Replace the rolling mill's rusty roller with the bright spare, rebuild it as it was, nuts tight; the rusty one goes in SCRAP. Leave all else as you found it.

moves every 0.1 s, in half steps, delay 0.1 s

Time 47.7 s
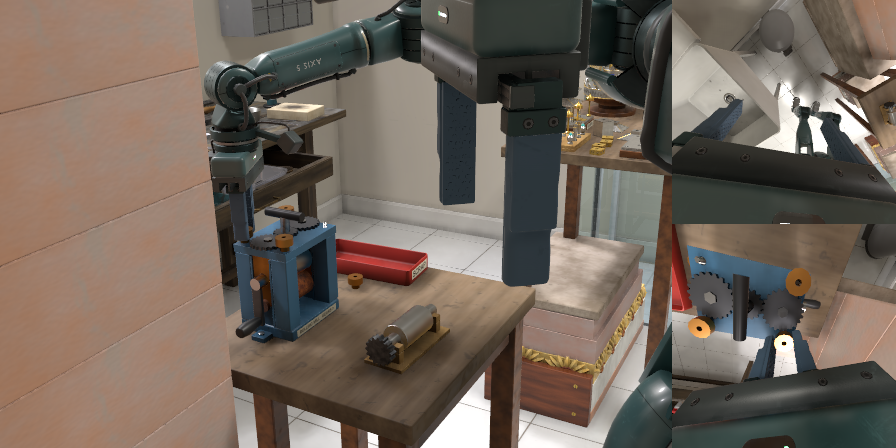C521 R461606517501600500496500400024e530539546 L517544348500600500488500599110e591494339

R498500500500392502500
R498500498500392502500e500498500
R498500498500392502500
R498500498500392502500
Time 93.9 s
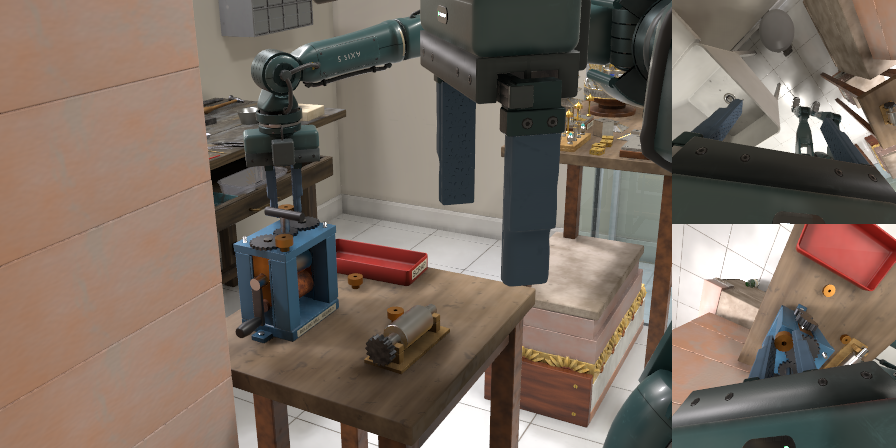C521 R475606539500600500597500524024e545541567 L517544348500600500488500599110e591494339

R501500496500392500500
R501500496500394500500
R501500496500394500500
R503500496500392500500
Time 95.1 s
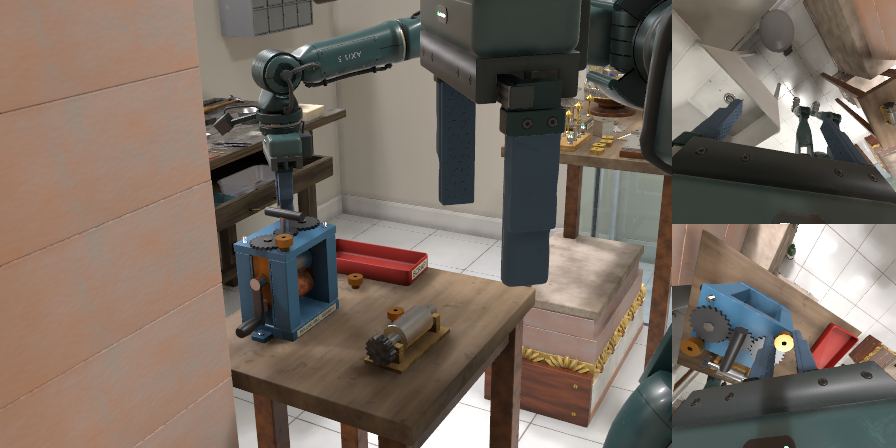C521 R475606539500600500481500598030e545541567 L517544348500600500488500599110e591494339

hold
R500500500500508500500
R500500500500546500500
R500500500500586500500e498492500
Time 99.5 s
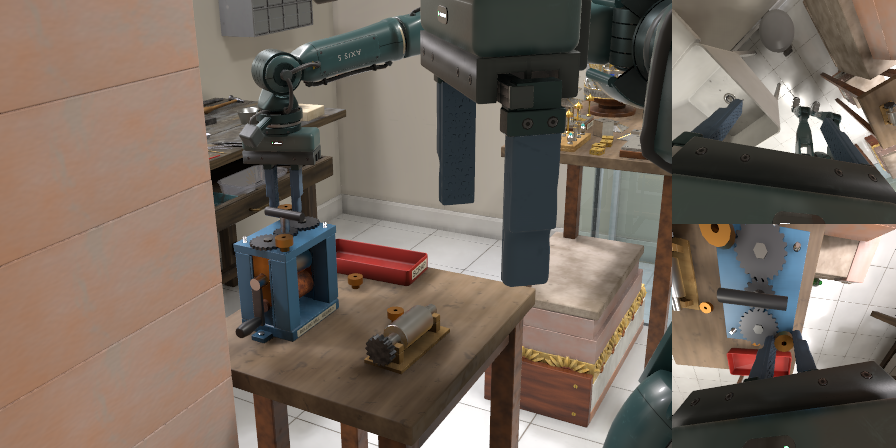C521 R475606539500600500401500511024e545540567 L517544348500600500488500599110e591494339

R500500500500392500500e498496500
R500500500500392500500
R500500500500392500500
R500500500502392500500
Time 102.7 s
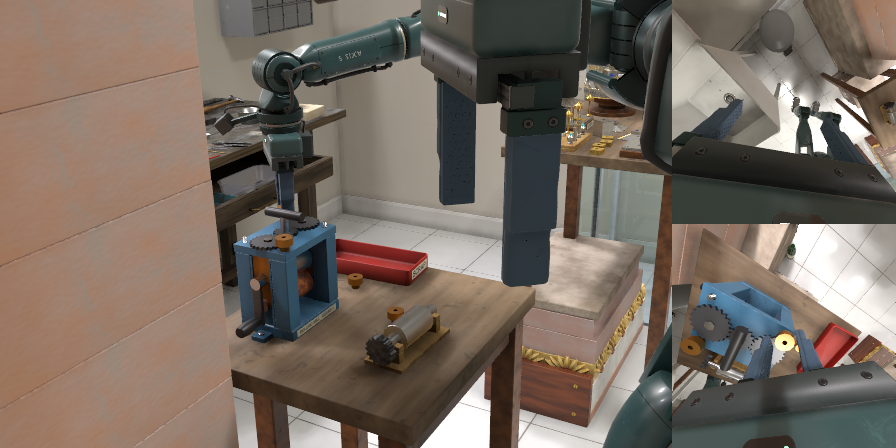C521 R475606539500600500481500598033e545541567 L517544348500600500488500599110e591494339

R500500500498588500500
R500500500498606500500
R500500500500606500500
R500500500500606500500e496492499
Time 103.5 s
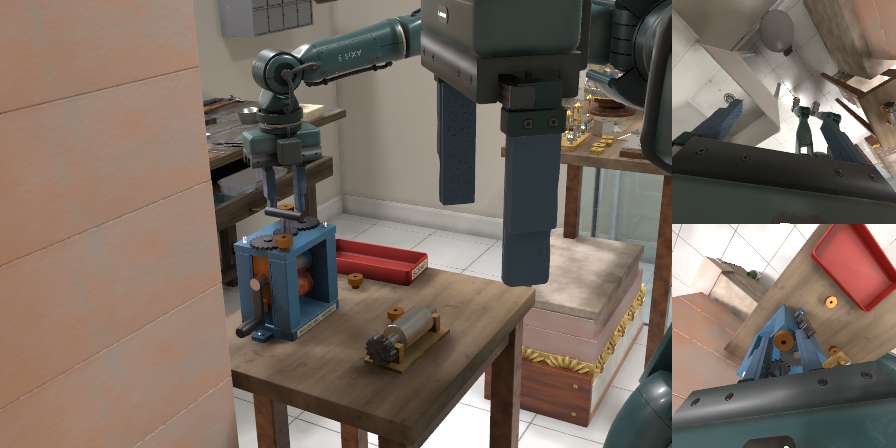C521 R475606539500600500596500529033e545540567 L517544348500600500488500599110e591494339

R500500500500608500500
R500500500500606500500
R500500500500608500500
R500500500500608500500e498494500
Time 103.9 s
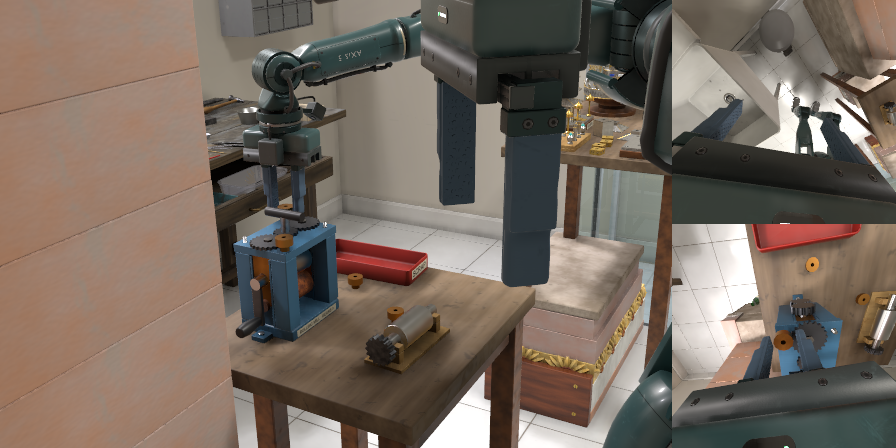C521 R475606539500600500586500450033e545541567 L517544348500600500488500599110e591494339

R500500500500608500500
R500500500500606500500
R500502500500606500500
R500500500500608500500
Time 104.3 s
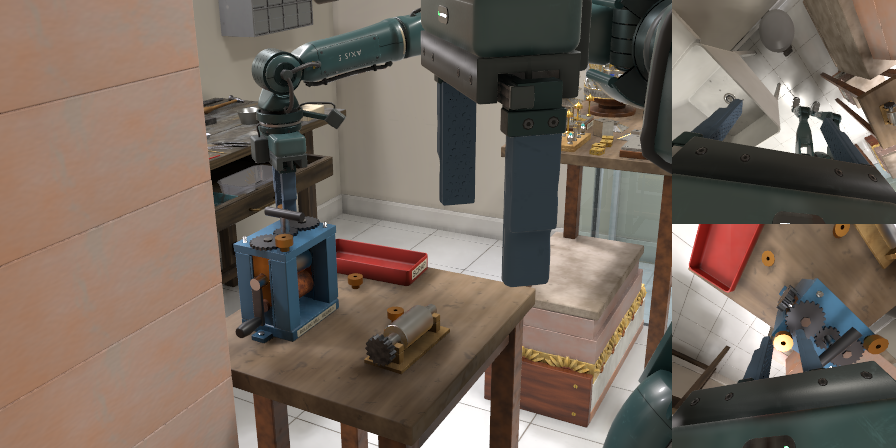C521 R475606539500600500522500402033e545540567 L517544348500600500488500599110e591494339

R500500500498608500500
R500500500498608500500e500494500 Le500500502
R500500500500608500500
R498498500500608500500
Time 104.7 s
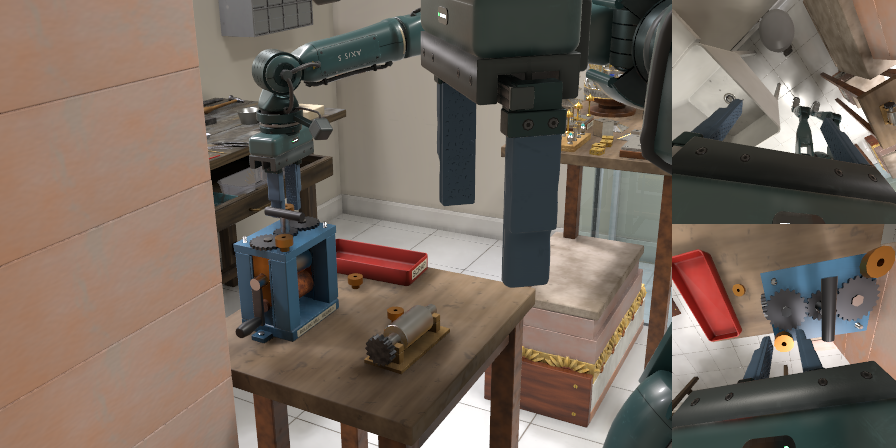C521 R475606539500600500443500418033e545540567 L517544348500600500488500599110e591494339

R500500500500606500500
R500500500500608500500
R500500500500608500500
R500500500500608500500e498494498 Le500500500
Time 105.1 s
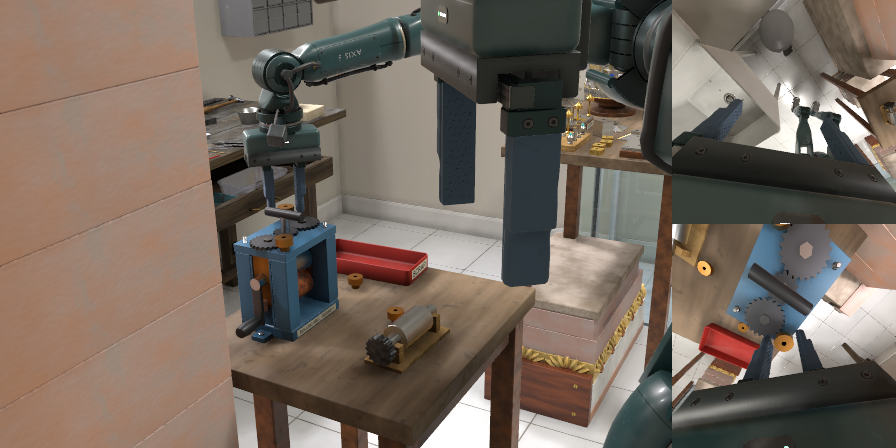C521 R475606539500600500401500486033e545540567 L517544348500600500488500599110e591494339

R500500500500606500500
R500498498498606500500
R502500500498600500500
R500502500500562498500
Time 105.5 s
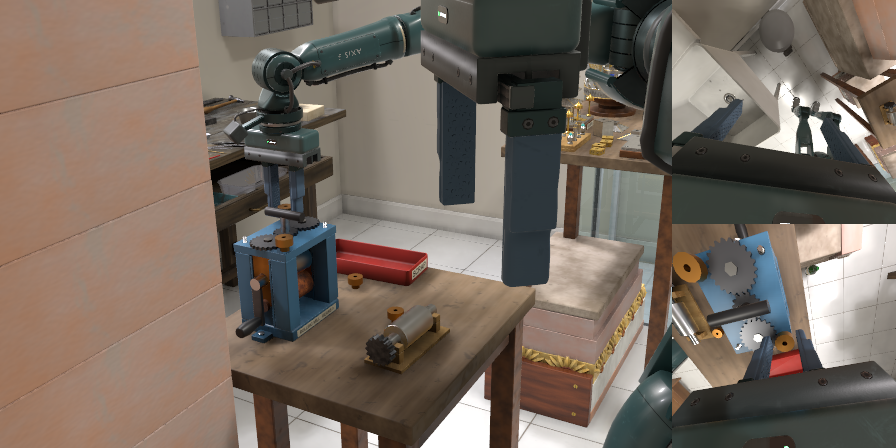C521 R475605539500600500422500562033e545539567 L517544348500600500488500599110e591494339

R500500500500522498500
R500500500
hold
R500500500500498502467
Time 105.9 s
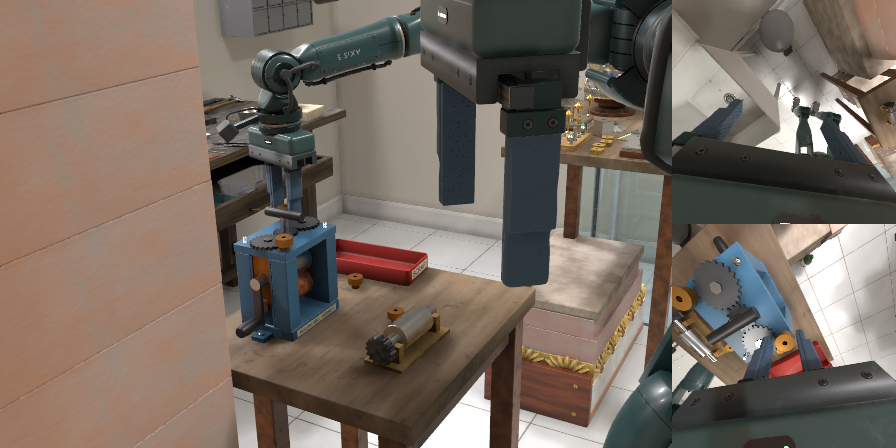C521 R475606539500600500435500576033e544540566 L517544348500600500488500599110e591494339

hold
R500500500500500500500
hold
R500500498500492500500
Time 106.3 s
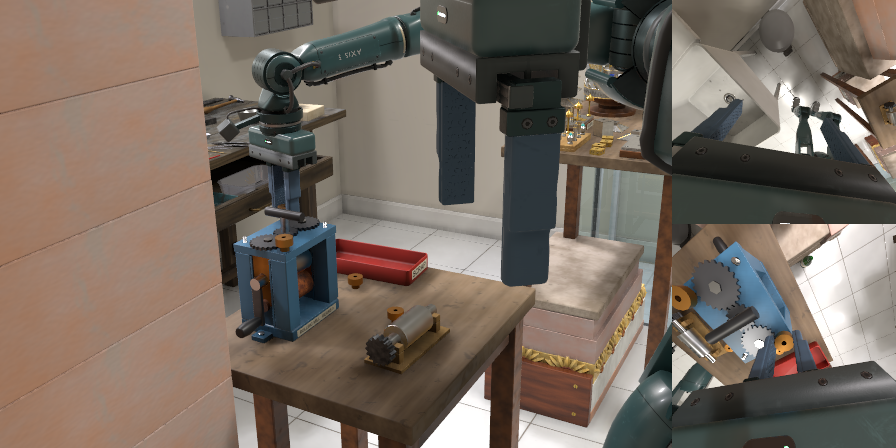C521 R475606539500600500434500576025e545540567 L517544348500600500488500599110e591494339

R500500498500454500500
R500500498500414498500
R500500498500396500500
R500500498500392500500e498496500
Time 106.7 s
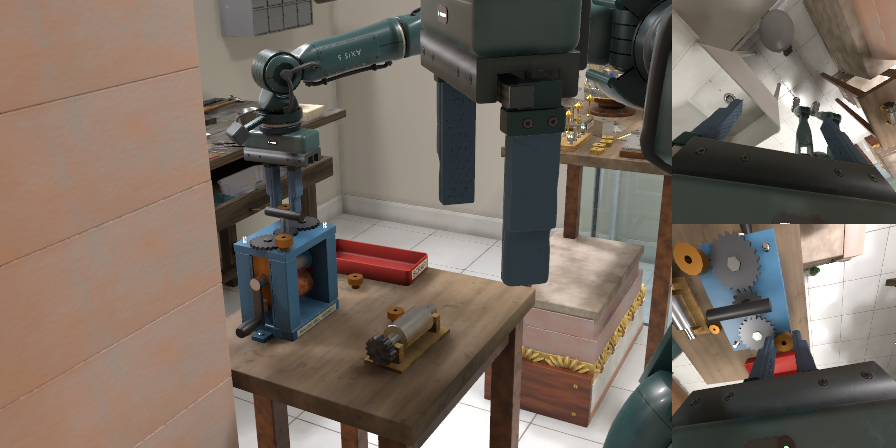C521 R475606539500600500409500541024e545540567 L517544348500600500488500599110e591494339

R500500498500390500500
R500500498500392500500
R500500498500392500500
R500500498500390500500
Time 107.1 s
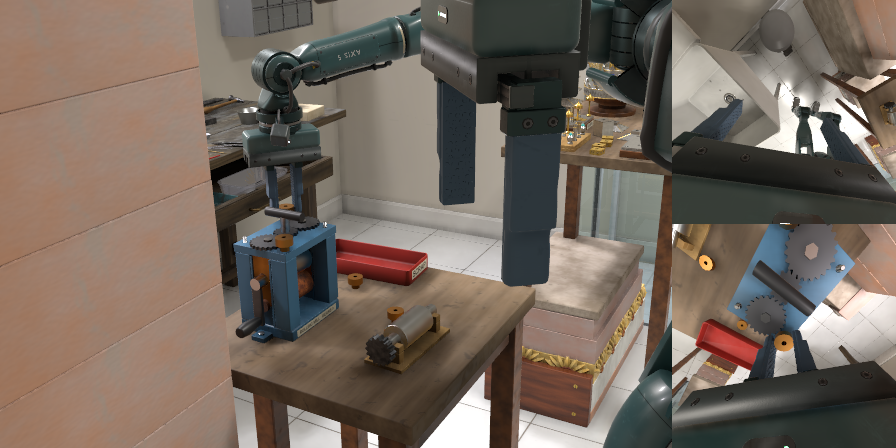C521 R475606539500600500408500461024e545540567 L517544348500600500488500599110e591493339

R500500498500390500500
R500500498500394500500
R500500498500394500500e498496500
R500500498500392502500
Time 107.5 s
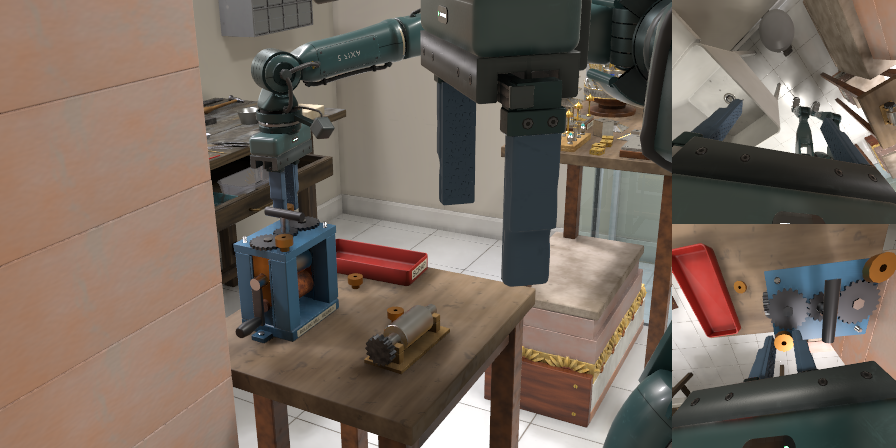C521 R475606539500600500457500410024e545541567 L517544348500600500488500599110e591494339

R500500498500392502500
R500500498500392500500
R500500498500392500500
R500500498500392500500
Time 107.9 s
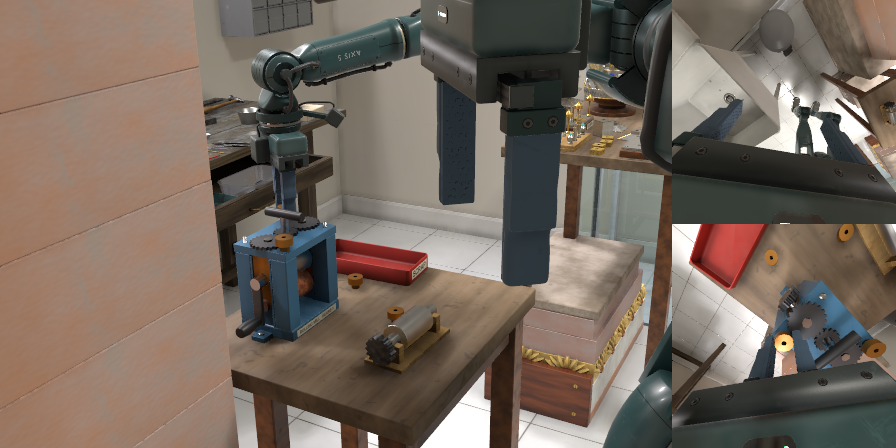C521 R475606539500600500546500411024e545540567 L517544348500600500488500599110e591494339

R500500498500392500500
R500500498500392500500e498496500
R500500498500390500500
R500500498500392500500
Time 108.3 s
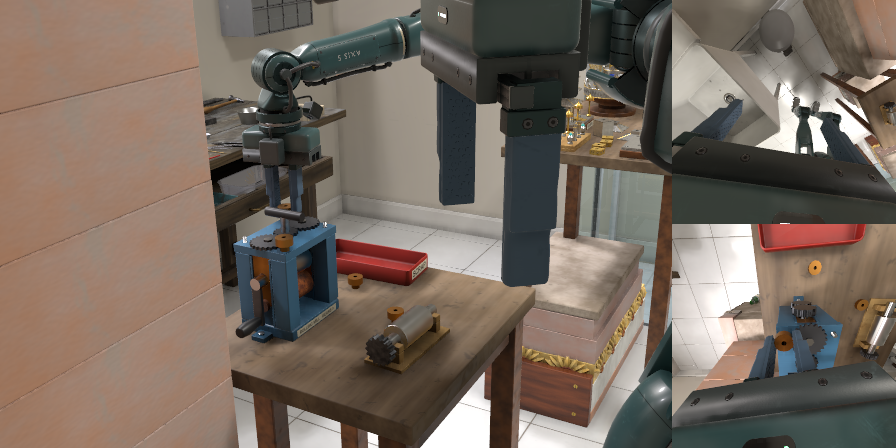C521 R475606539500600500596500473024e545540567 L517544348500600500488500599110e591494339

R500500498500392502500
R500500498500392502500
R500500498500392500500
R500500498500392500500e498496500
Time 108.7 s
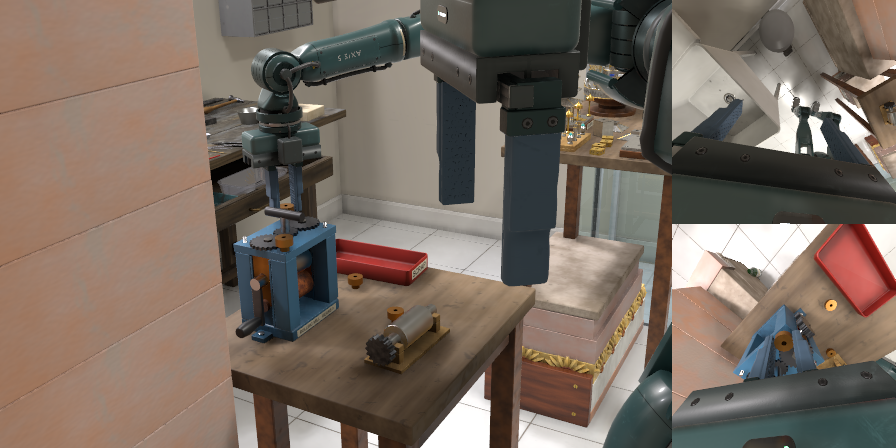C521 R475605539500600500585500553024e545541567 L517544348500600500488500599110e591494339

R500500498500392500500
R500500498500392500500
R500500498500392500500
R500500498500400500500
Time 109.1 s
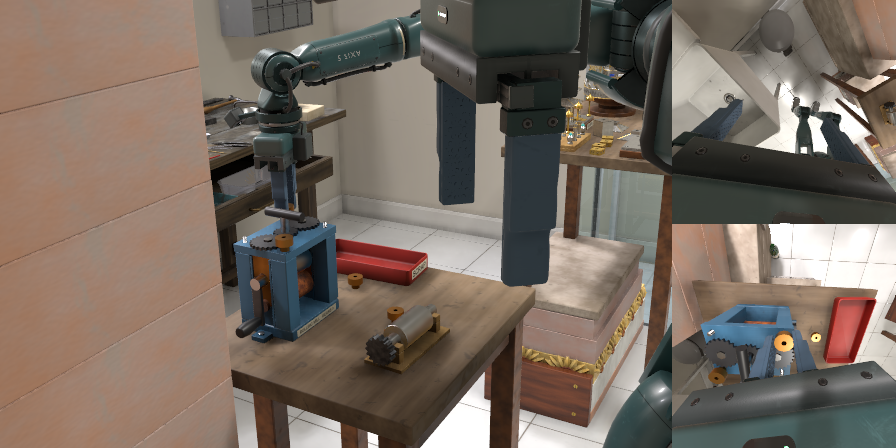C521 R475605539500600500519500598024e545541567 L517544348500600500488500599110e591494339

R500500498500438500500
R500500498500478500500
hold
hold
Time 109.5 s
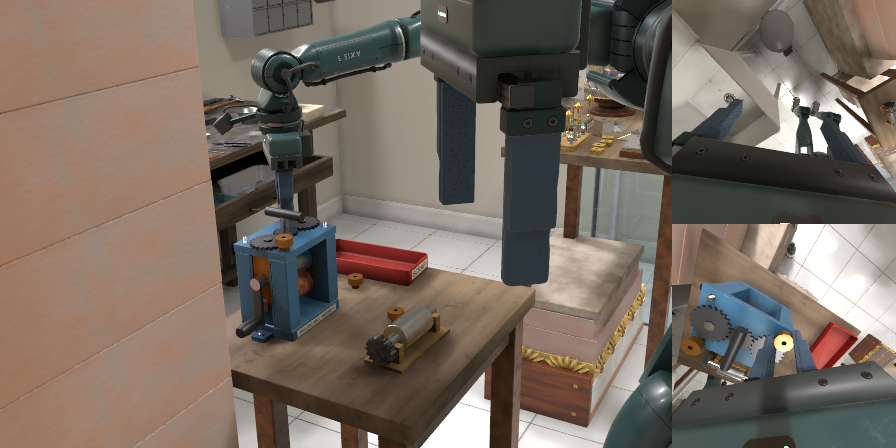C521 R475605539500600500481500598024e545541567 L517544348500600500488500599110e591494339

R500500498500500500510
R500500498500502500509
hold
hold
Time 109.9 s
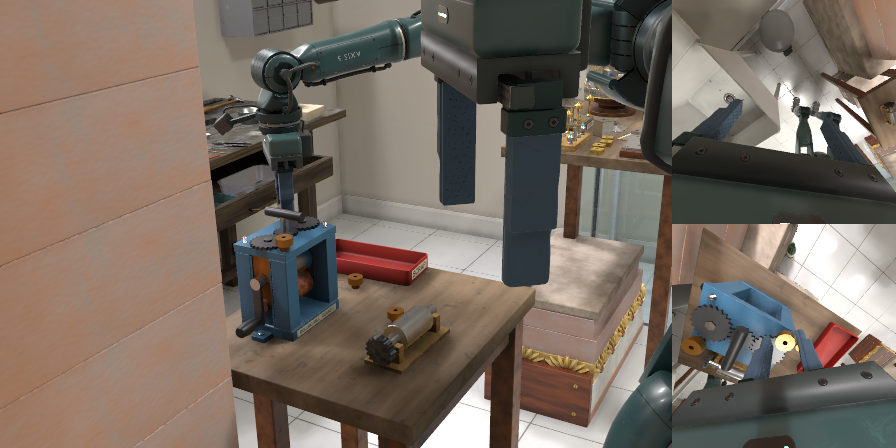C521 R475605539500600500481500598033e544541567 L517544347500600500488500599110e591494339

R500500500500506500500
R500500500500544500500
R500500500500582500500e504494503
R500500500500600500500
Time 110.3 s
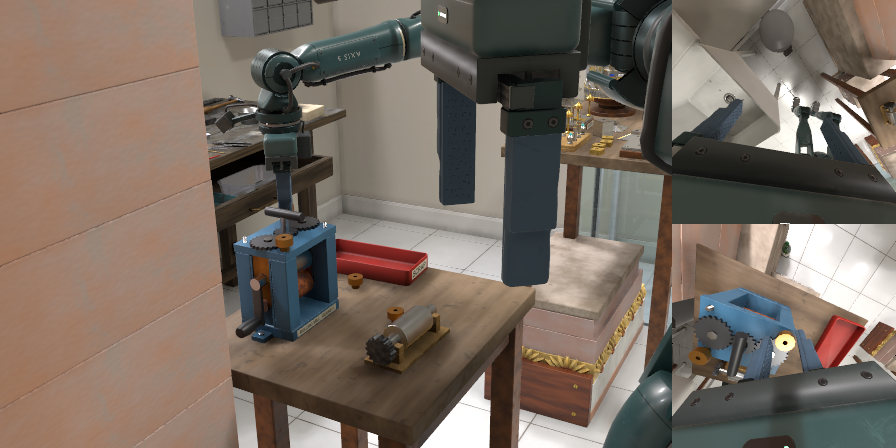C521 R475605539500600500504500600033e545541567 L517544348500600500488500599110e591494339

R500498500500602500500
R500500500500602500500
R500502502500602500500
R500500502500602500500
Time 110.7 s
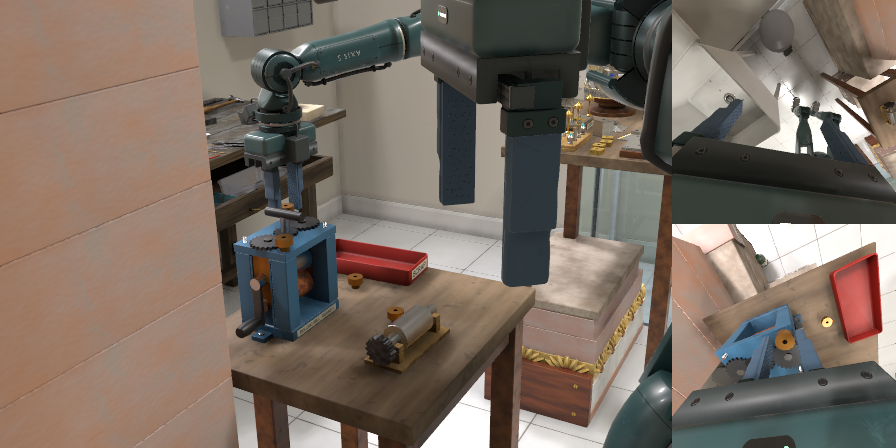C521 R475605539500600500573500568033e544541567 L517544348500600500488500599110e591494339

R500500500500602500500e502494502
R500500500500604502500
R500500500500602500500
R500500500498602500500
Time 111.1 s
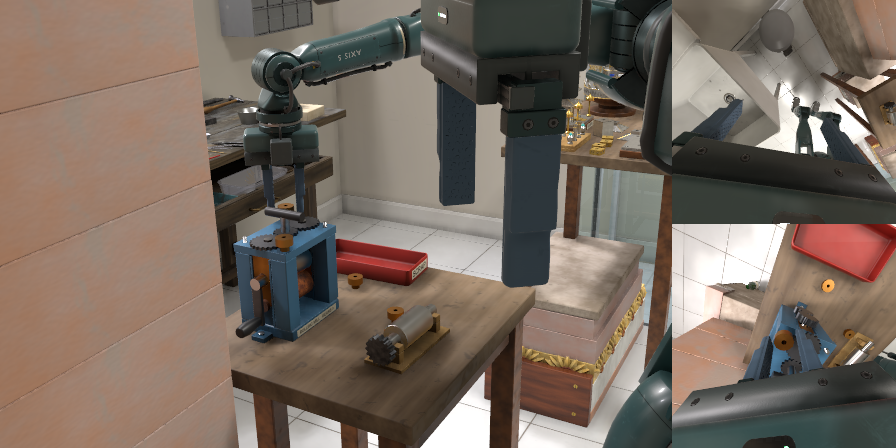C521 R475605539500600500600500496033e545540567 L517544347500600500488500599110e591494339

R500500498500602500500
R500500500500602500500
R500500500500602500500e500494502
R500500500500604500500
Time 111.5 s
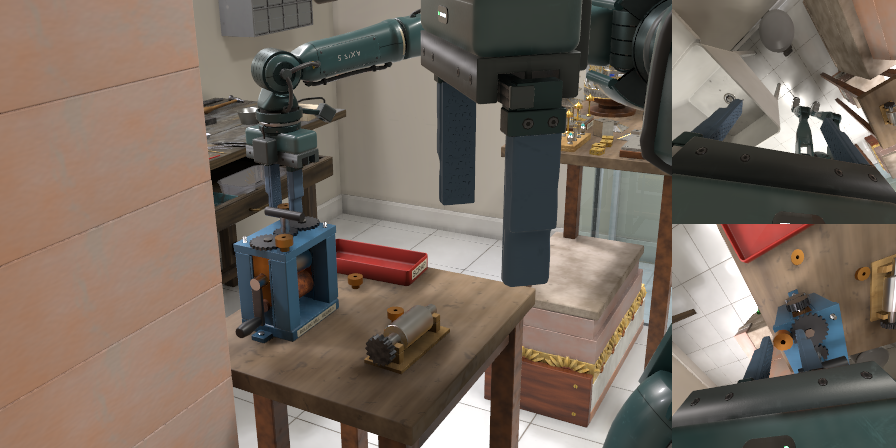C521 R475605539500600500568500427033e545541567 L517544348500600500488500599110e591494339

R500500500500594500500
R500500500500558500500
hold
R500500500
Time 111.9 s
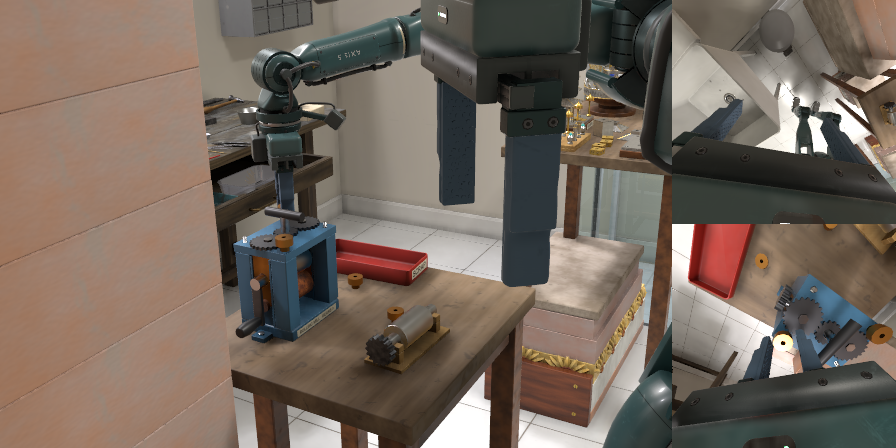C521 R475605539500600500519500402033e545540567 L517544348500600500488500599110e591494339

hold
R500500500500500500467
hold
hold
hold
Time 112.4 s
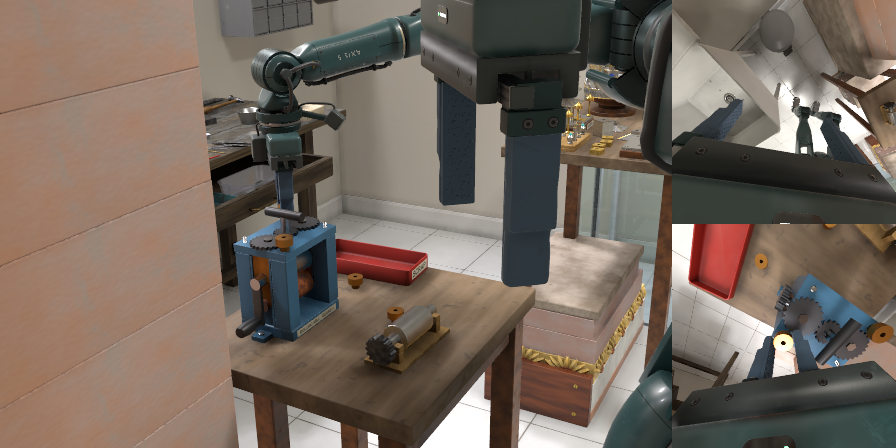C521 R475605539500600500519500402025e545540567 L517544348500600500488500599110e591494339

R500500498500492500500
R500500498500454500500
R500500498500414500500
R500500498500396500500
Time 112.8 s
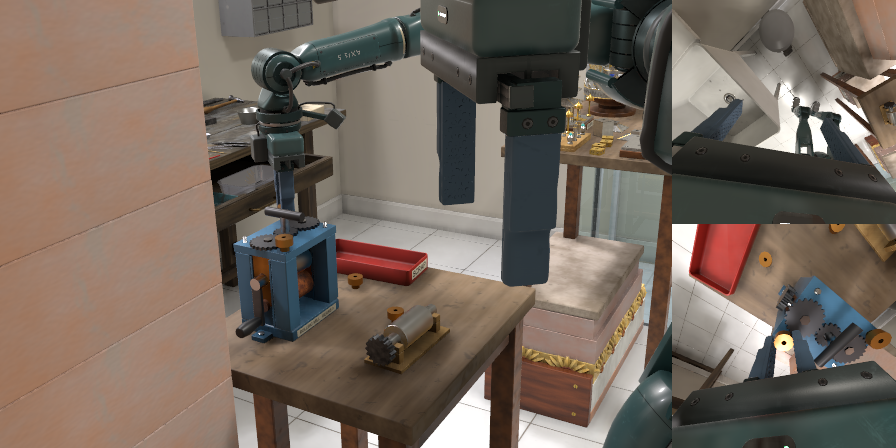C521 R475605539500600500526500403024e545540567 L517544348500600500488500599110e591494339

R500500498500392500500
R500500498500392500500e498496500
R500500498500394500500
R500500498500394500500
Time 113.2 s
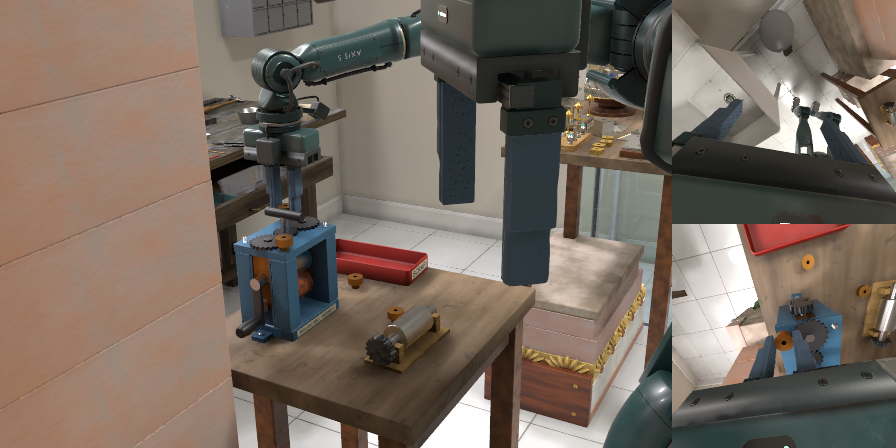C521 R475605539500600500591500459024e545540567 L517544348500600500488500599110e591494339

R500500498500392500500
R500500498500394500500
R500500498500392500500
R500500498500392500500
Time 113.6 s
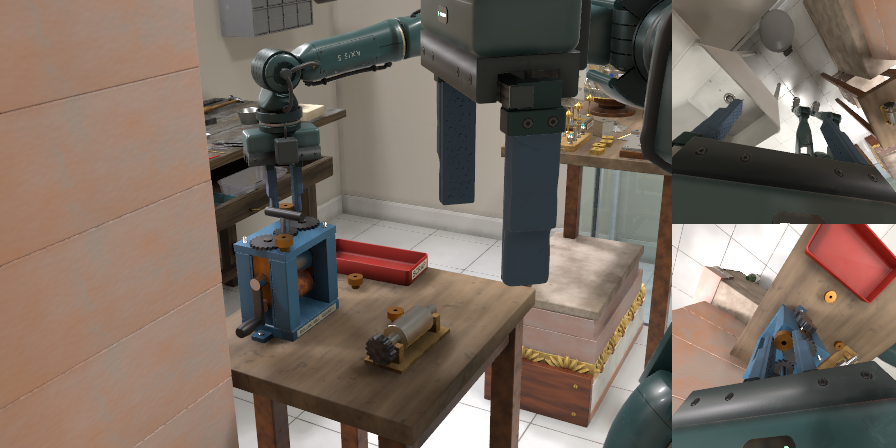C521 R475605539500600500593500538024e545541567 L517544348500600500488500599110e591494339

R500500498500394500500e502494502
R500500500500394500500
R500500498500400500500
R500494498500440500500
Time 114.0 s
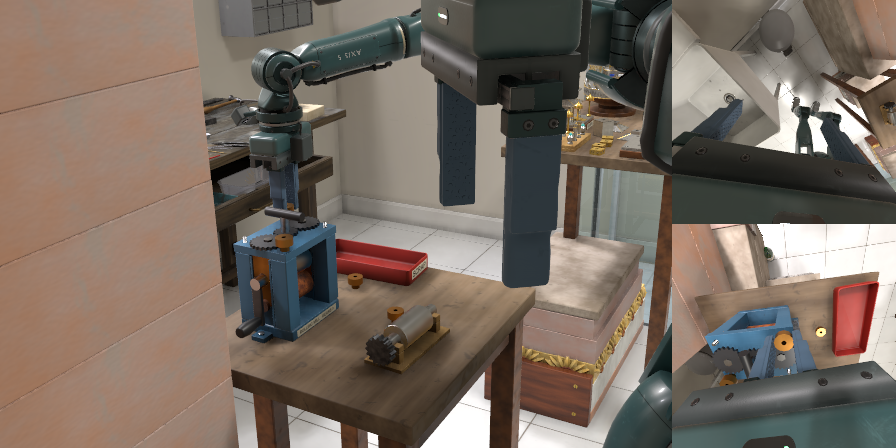C521 R475605539500600500535500594024e545540567 L517544347500600500488500599110e591494339

R500490498
hold
R500498500500500500500
hold
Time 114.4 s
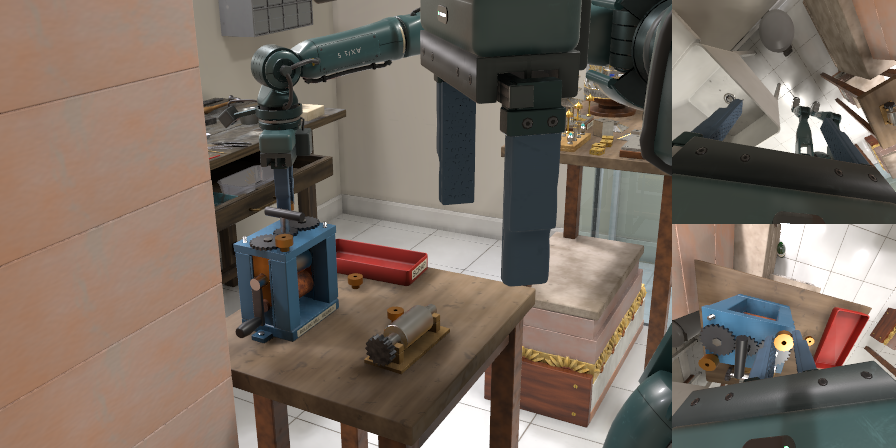C521 R475604539500600500509500600024e545540567 L517544348500600500488500599110e591494339

hold
R500500500
R502496500500504500500
R508474501500526500500
R518456501500552500500
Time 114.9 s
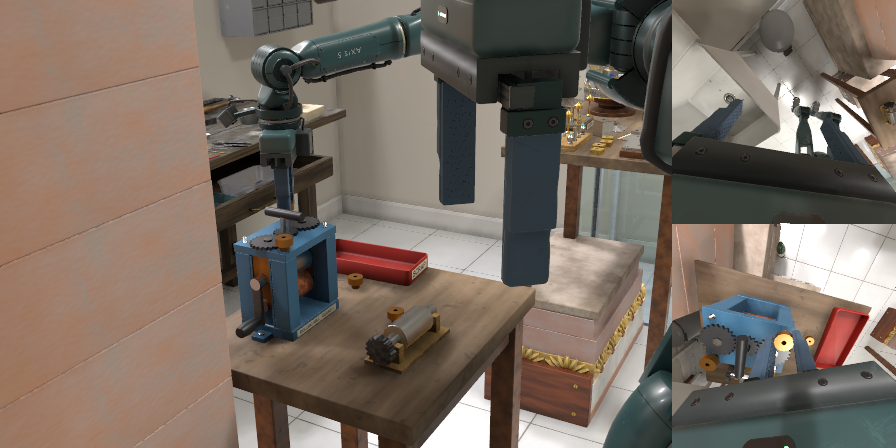C521 R475604539500600500510500599024e545540567 L517544348500600500488500599110e591494339

R546468503500568500500
R572494504500578500500
R586516504498586500500
R588532505498592500500
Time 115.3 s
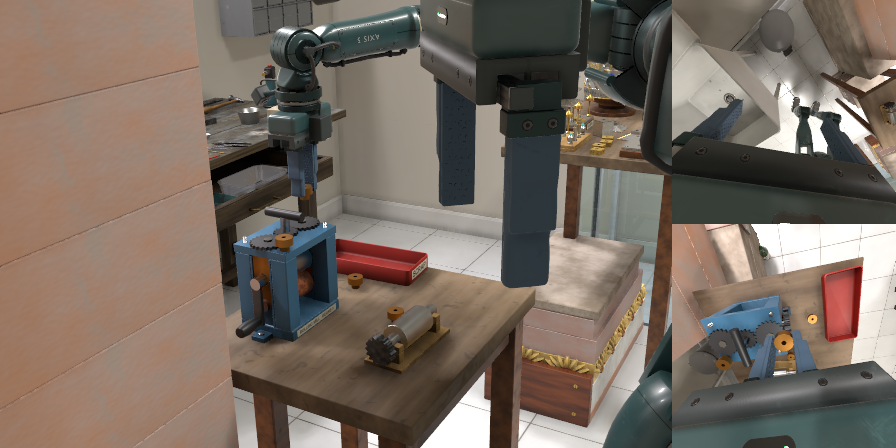C521 R483598539500600501549499587024e552538573 L517544347500600500488500599110e591494339

R580554505500596500500e555510536
R568572504500598498500e543510524
R558580502498596500500e536514517
R554584504498596500500e529518512
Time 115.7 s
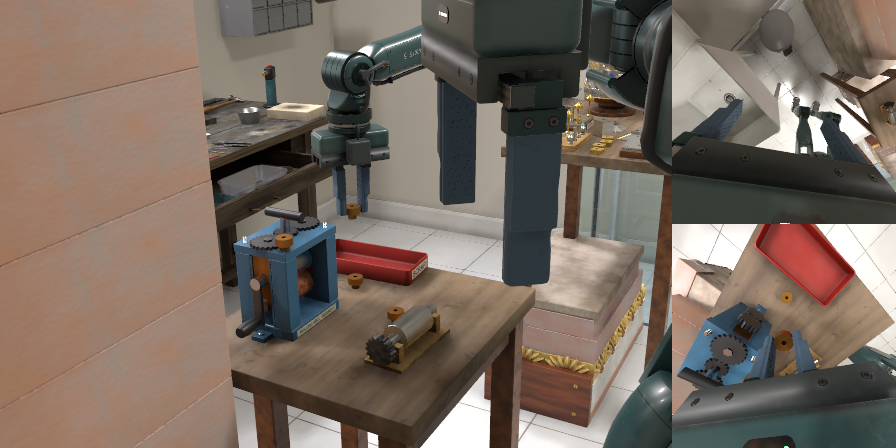C521 R503609540500600501597500526024e565541581 L517544348500600500488500599110e591494339

R552586503500596500500e521514509
R546586503500590500500
R534582501500558500500
R520576501500524500500
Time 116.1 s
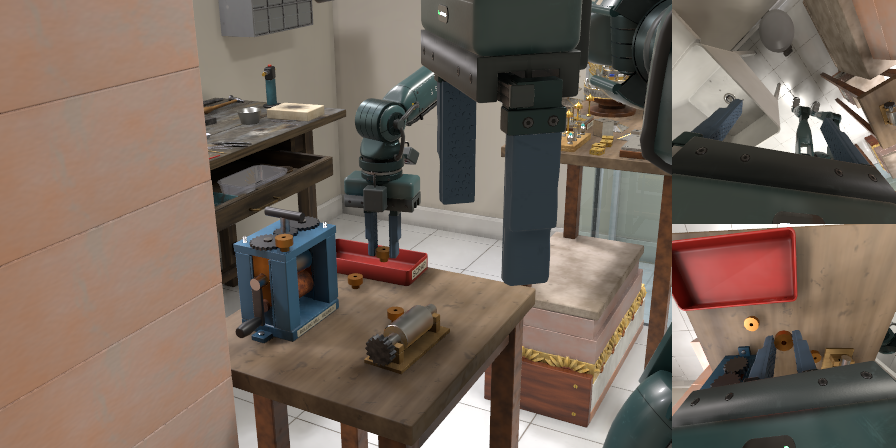C521 R514628541500600500590500456024e569544583 L517544348500600500488500599110e591494339

R508556501
R502536500500502500500
R500516500
R500506500
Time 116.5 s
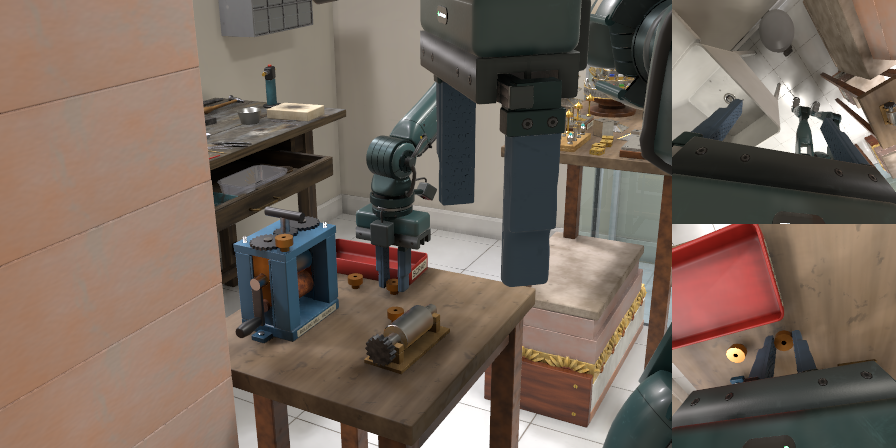C521 R517641541500600500584500446025e567548582 L517544348500600500488500599110e591494339

hold
hold
R500506500500500500514
hold
hold
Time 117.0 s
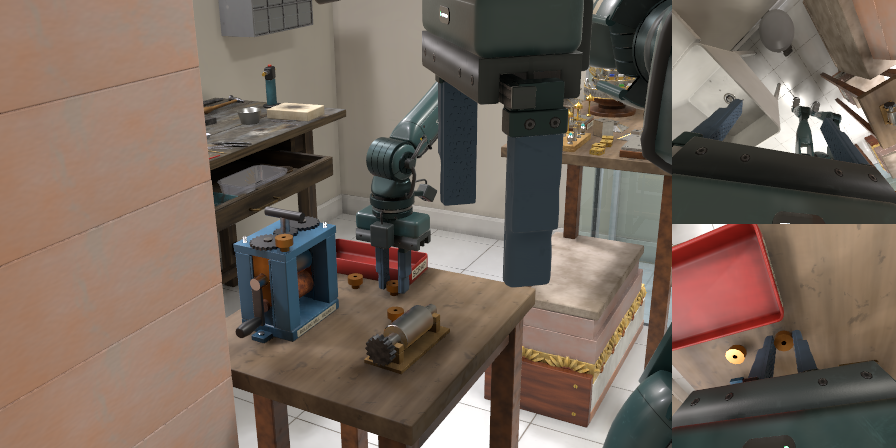C521 R517642541500600500584500446030e567548582 L517544347500600500488500599110e591494339

hold
R500482500
R498454500
R491432493500514500500
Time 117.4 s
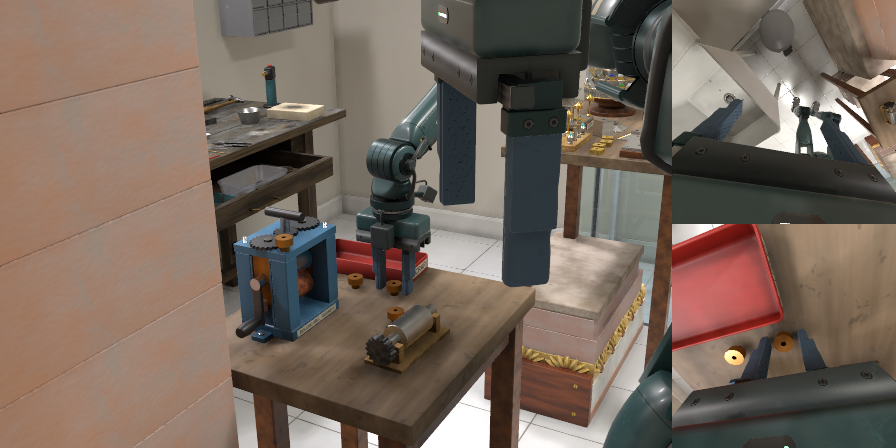C521 R517641541500600500584500446038e567548582 L517544348500600500488500599110e591494339

R480422483500542500500
R471420476500572500500
R464426469500594500500
R459428464500606500500e464484485
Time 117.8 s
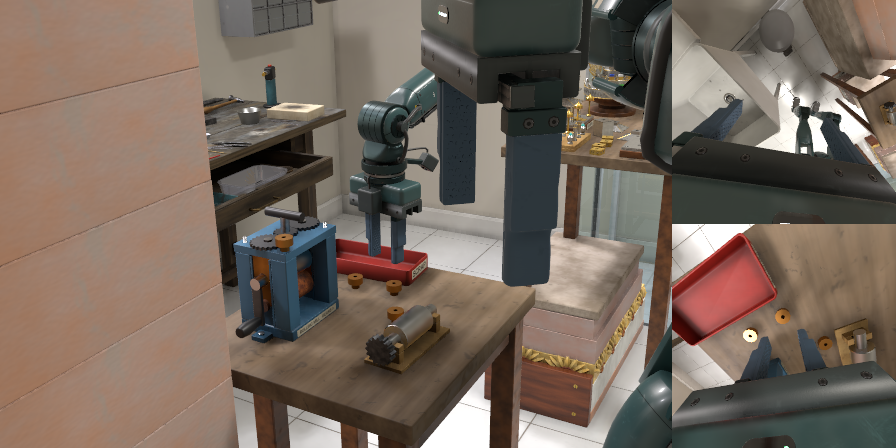C521 R514626539500600500570500429038e568545583 L517544348500600500488500599110e591494339

R457430464498610500500e460482480
R455430463498612500500e459484478
R455432461500612500500e455484473
R449440458500612500500e449484464
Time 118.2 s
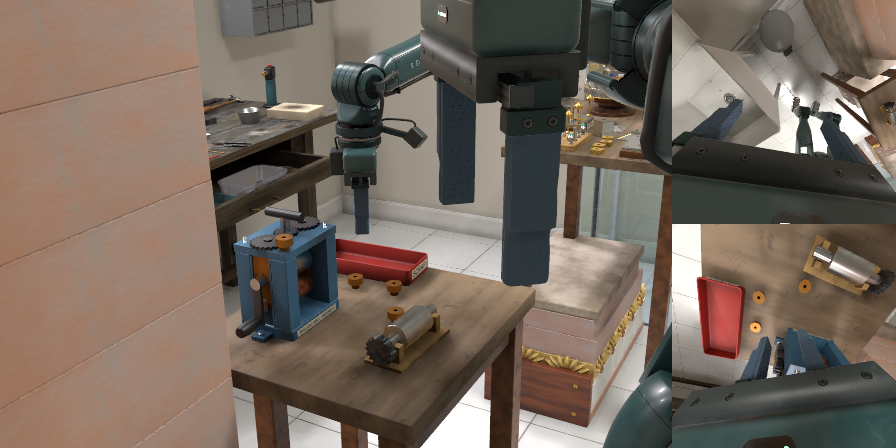C521 R505610531500600500497500400038e560541579 L517544348500600500488500599110e591494339

R444452454500612500500
R438464451500612500500
R435478446498612500500
R433496444500612500500
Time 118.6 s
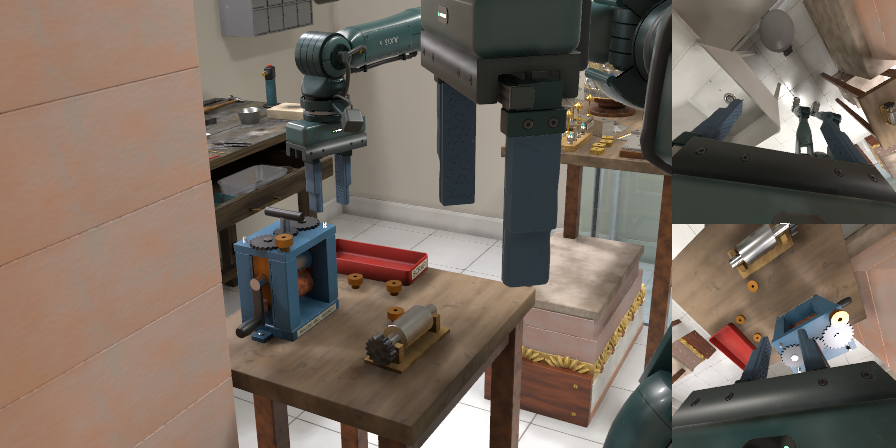C521 R491597520500600500416500446038e548538570 L517544348500600500488500599110e591494339

R435518446500612500500e443500433
R451538461500604500500
R475554480500592500500
R493548495500566502500
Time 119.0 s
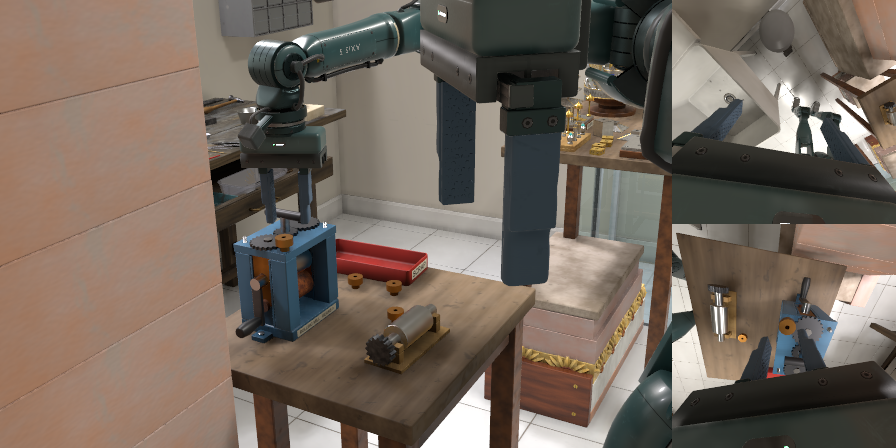C521 R478600508501600500404501527038e536539556 L517544347500600500488500599110e591494339

R498522500500530502500
hold
hold
hold
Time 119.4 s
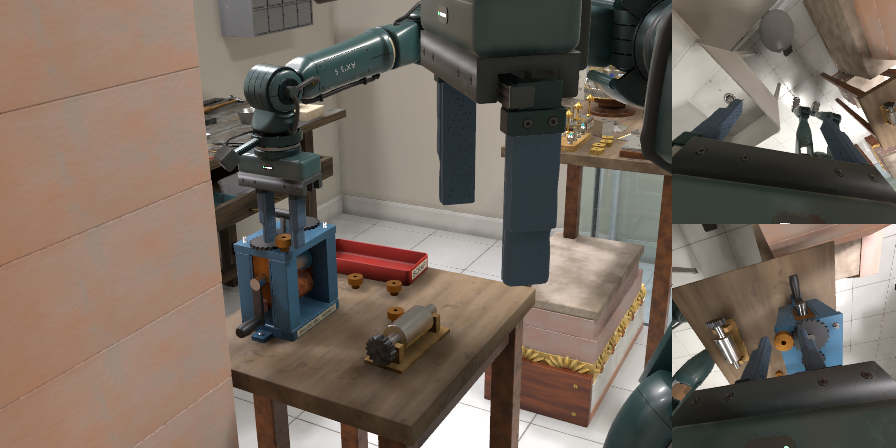C521 R476606508500600500416500554038e535542555 L517544348500600500488500599110e591494339

hold
R500500500500500500462
R500500498
hold
R500502498500492500500
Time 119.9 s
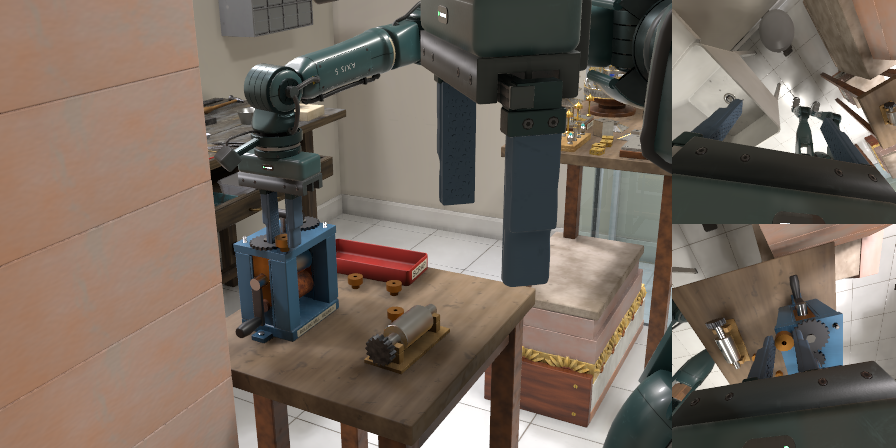C521 R476606508500600500416500554026e535542555 L517544348500600500488500599110e591494339

R500500498500452500500
R500500498500412500500
R500500498500394500500
R500500500500392500500
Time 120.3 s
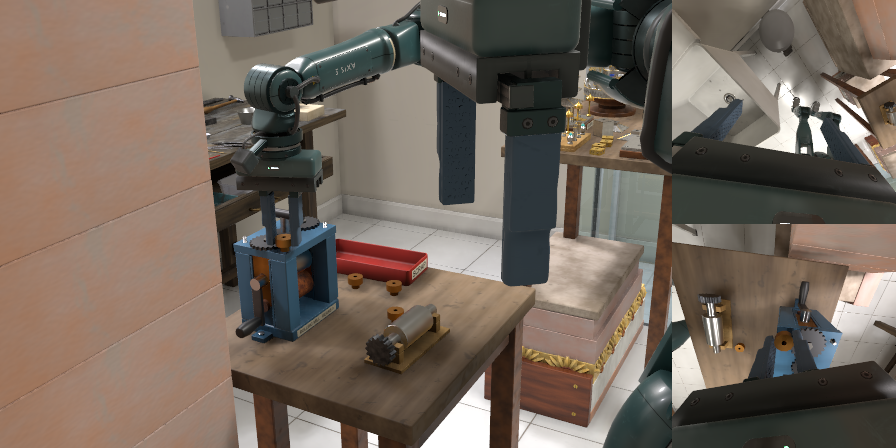C521 R476606508500600500403500522025e535542555 L517544348500600500488500599110e591494339

R500500500500394500500
R500500500500392500500
R500500498500392500500e500496500
R500500498500390500500
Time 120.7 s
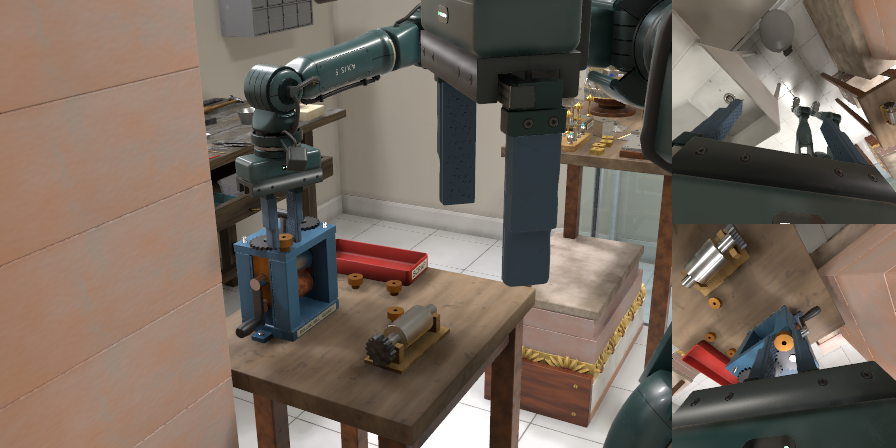C521 R477606508500600500424500435025e535542555 L517544348500600500488500599110e591494339

R500500498500392500500
R500500498500392500500
R498500498500392502500
R498500498500394502500
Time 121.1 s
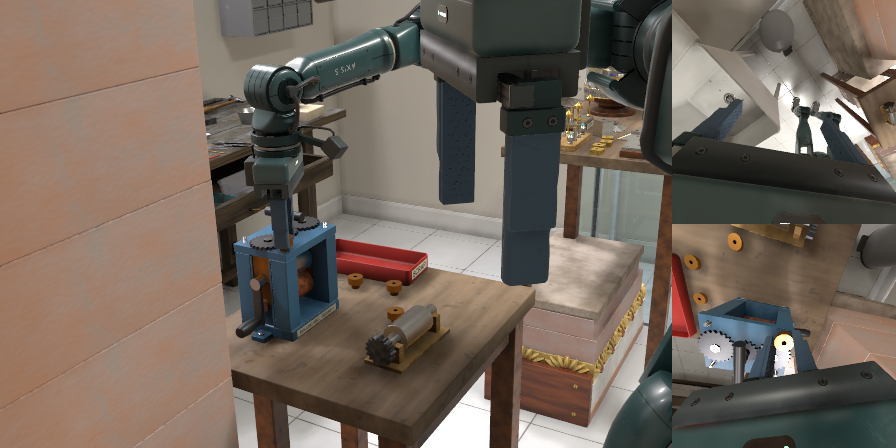C521 R477606508500600500496500400025e535542555 L517544348500600500488500599110e591494339

R498500498500392500500e498494498
R498500498500390500500
R498500498500392502500
R500500498500392502500
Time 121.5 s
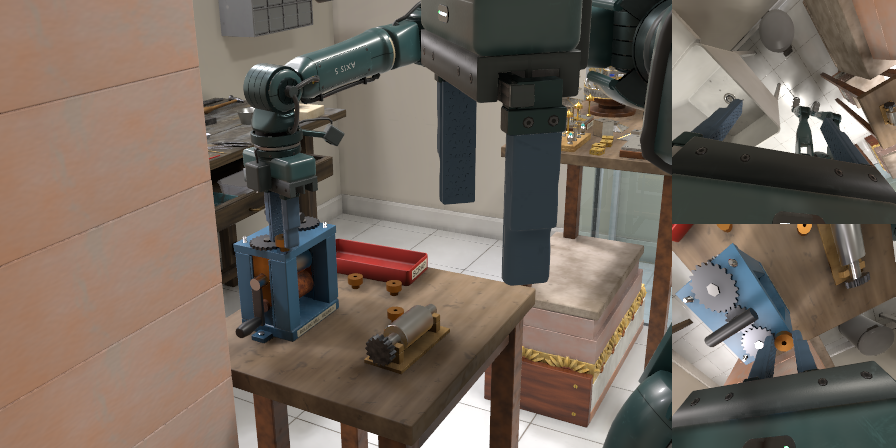C521 R477606508500600500571500429025e535542555 L517544348500600500488500599110e591494339

R500500498500392502500
R500500498500392500500
R501500496500392500500
R501500496500392500500
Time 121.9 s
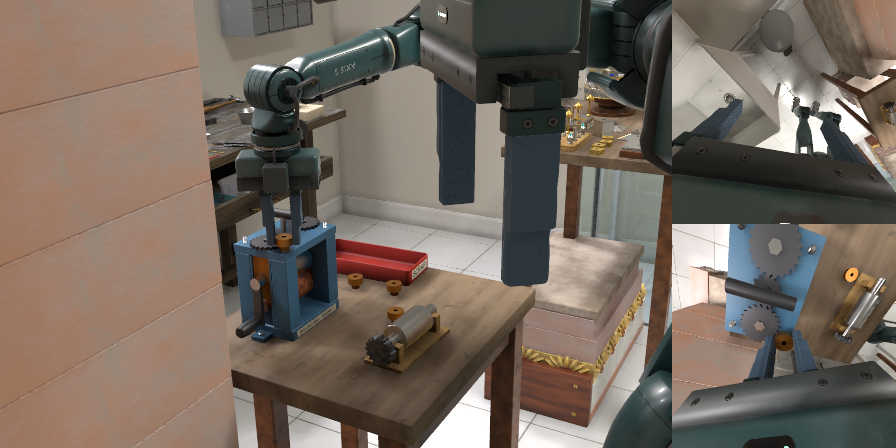C521 R476606508500600500600500505025e535542555 L517544348500600500488500599110e591494339

R501500496500394500500e500492500
R500500498500392500500
R500500498500392500500
R500500498500392500500
